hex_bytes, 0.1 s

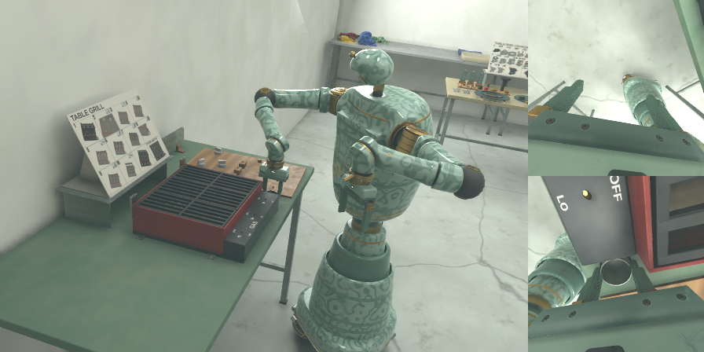R 115 875 1732, 0 100 0, -95 0 30, 49. L 330 691 1257, 0 100 -1, -39 0 92, 110. Base. Camera 925, 4 42 91, 100 -10 0

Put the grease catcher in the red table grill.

7F78027FE8008008006C0800800800800800800000800800800
